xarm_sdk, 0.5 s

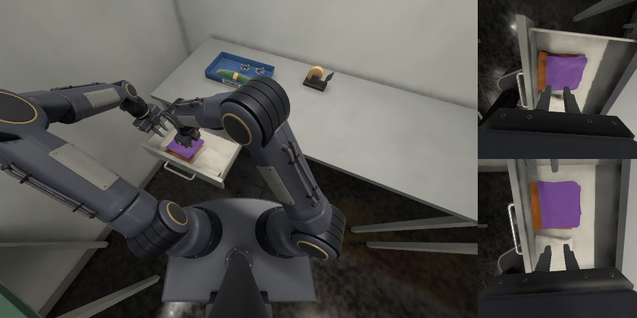R 422 206 895, 17 11 -98, 90 -42 11, 24. L 476 345 894, 2 -20 -98, 90 -42 11, 24. Base. Head 0 63. Camera 36 2 1487, 45 0 -89, 0 -100 0
right.set_servo_cartesian([421.6, 206.2, 894.9, 173.6, -9.7, 66.0])
right.set_gripper_position(186)
left.set_servo_cartesian([476.1, 345.3, 894.5, 173.8, 10.1, 64.0])
left.set_gripper_position(184)
base.move(0.0, 0.0, 0.0)
head.move(-0.1, 63.0)

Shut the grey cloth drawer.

right.set_servo_cartesian([424.1, 177.2, 900.9, 174.1, -9.4, 65.7])
right.set_gripper_position(495)
left.set_servo_cartesian([449.1, 346.6, 892.3, 172.5, 13.5, 66.7])
left.set_gripper_position(21)
base.move(0.0, 0.2, 0.0)
